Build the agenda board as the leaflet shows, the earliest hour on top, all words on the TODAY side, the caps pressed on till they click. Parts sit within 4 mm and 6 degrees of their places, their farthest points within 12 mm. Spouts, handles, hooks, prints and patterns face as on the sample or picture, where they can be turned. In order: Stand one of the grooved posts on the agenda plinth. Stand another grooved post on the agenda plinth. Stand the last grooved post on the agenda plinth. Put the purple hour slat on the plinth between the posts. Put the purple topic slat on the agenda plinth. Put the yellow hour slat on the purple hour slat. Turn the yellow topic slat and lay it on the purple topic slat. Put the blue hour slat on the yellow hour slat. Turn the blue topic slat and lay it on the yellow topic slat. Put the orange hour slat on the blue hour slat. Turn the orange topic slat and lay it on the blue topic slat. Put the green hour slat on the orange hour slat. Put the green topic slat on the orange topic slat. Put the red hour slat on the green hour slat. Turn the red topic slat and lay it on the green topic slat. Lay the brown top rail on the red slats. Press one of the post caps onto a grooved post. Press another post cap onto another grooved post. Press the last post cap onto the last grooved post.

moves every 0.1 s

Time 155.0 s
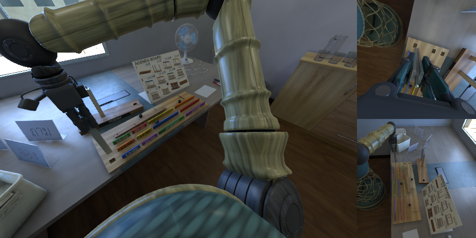C544 R423571324500600500431500573019e533493369

R499492551500501500500e516512510
R499498554500502500500e514514511
R499500553501502500500e511514511
R499501554e509513510
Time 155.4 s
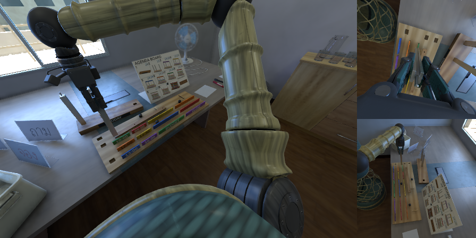C544 R422569346501600499433501574019e539499373

R499500554501501500500e508512509
R499500554501502500500e506512508
R498501554501502500500e503512508
R498500554e502512507
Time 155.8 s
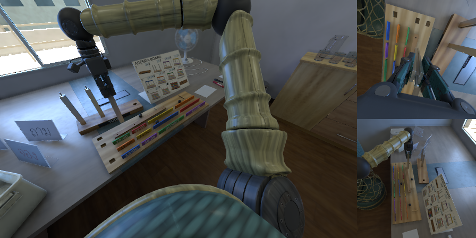C544 R422569370501600499435501576019e541505377

R498499554500502500500e500511507
R499500554e498511506
R498500554501501500500e496510506
R498501554502502500500e493510506
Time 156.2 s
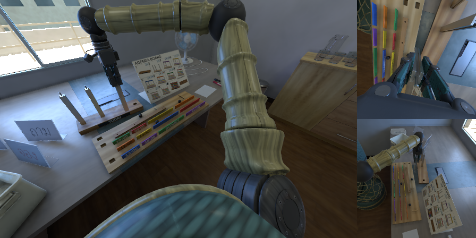C544 R422569391501600499436502577019e540510380

R498500554e491509505
R498504551501501500500e489511505
R498511545501501500500e489513506
R499515533501501500500
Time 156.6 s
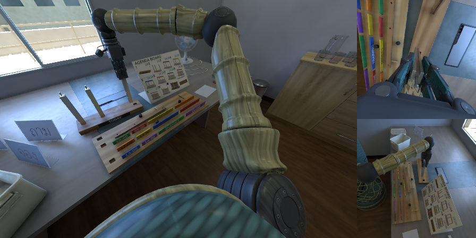C544 R421571416501600499438501579019e536515383

R499517516
R499512503
R499505499
hold
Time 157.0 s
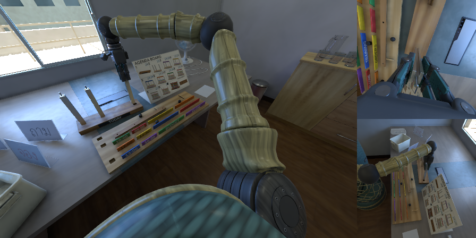C544 R421577421501600500438501579019e535518384

hold
R503502502
R506505505
R505508504
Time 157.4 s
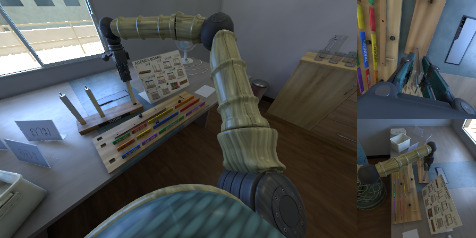C544 R422578422501600500438501579019e536518384

R502510501
R500509499
R500507499
R500505500
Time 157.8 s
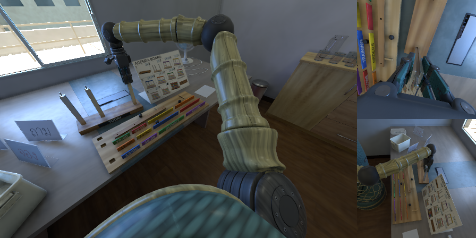C544 R423582422501600500438500579019e536519385

hold
hold
hold
R500507499
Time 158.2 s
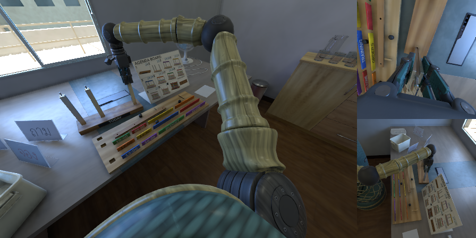C544 R423582422501600500438501579019e536519385

R500512499e502508504
R500517500
R500519500
R499519500
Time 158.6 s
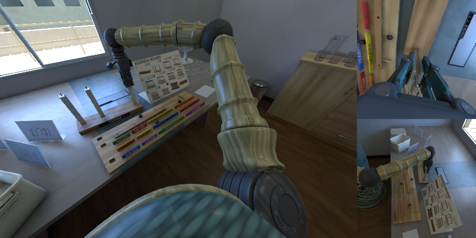C544 R423588422501600500439500579019e537522386

R499517500
R499518500
R500518500
hold
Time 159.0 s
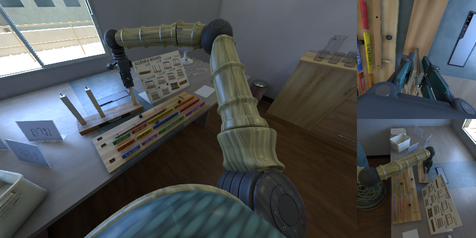C544 R422588423500600501439499579019e537522387

hold
R500509500
R500502500
R500500500
